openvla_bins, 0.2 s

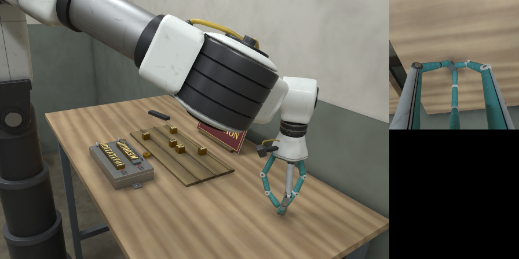R 217 192 821, -3 92 40, 11 -39 91, 16, tips 0 -17 199, 6 3 196, -14 11 199. Base. Camera 529, 3 -92 -40

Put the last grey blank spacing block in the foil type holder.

116 99 125 129 134 128 1 128 128 128 128 128 128 127 127 128 128 128 128
